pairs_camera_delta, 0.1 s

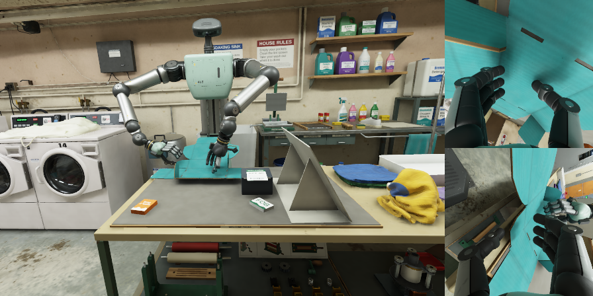R -259 62 1243, 88 48 2, 41 -73 -54, 50, tips 0 -34 145, 23 33 146, 0 33 146, -23 33 146. L -49 96 1129, -33 84 43, 19 51 -84, 48, tips 0 32 144, 23 -33 146, 0 -33 146, -23 -33 147. Base. Camera 1222, -4 -97 -24

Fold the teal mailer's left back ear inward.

R: position x=+27 y=-5 z=-10 rotation rx=-1.1 ry=-0.8 rz=+0.6 grip=+1 index index_x=+0 index_y=-1 index_z=+0 middle middle_x=+0 middle_y=+0 middle_z=+0 ring ring_x=+0 ring_y=+0 ring_z=+0 | L: position x=+3 y=+10 z=+1 rotation rx=+0.6 ry=-0.1 rz=-0.2 grip=+25 thumb thumb_x=+0 thumb_y=+26 thumb_z=+1 index index_x=+0 index_y=+0 index_z=+0 middle middle_x=+0 middle_y=+0 middle_z=+0 ring ring_x=+0 ring_y=+0 ring_z=+0 | base forward=+0 left=+0 turn_left=+0.0
